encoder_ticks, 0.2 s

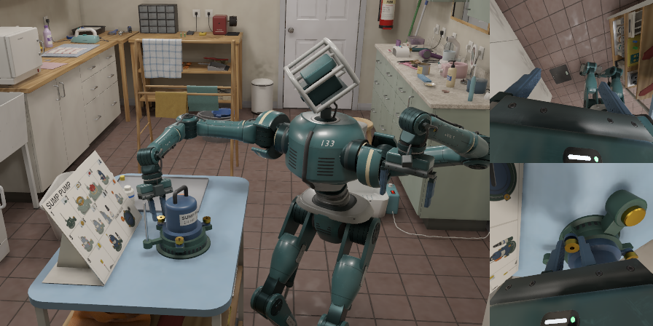R joints 95 67 -97 88 -75 77 -52, 495 -364 81, 10 27 -96, -94 34 0, 27. L joints 168 70 -135 103 119 -115 29, 331 402 319, 0 0 -100, 0 -100 0, 110. Torso joints 325. Base. Camera 1560 784 924, -74 -55 -39, -59 80 0
3133,2815,940,3049,1199,2922,1461,27,3962,2848,507,3215,3398,742,2375,110,325,0,0,2048

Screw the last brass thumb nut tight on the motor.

3139,2851,935,3129,1129,2871,1747,18,3961,2847,507,3214,3398,742,2375,110,325,0,0,2048
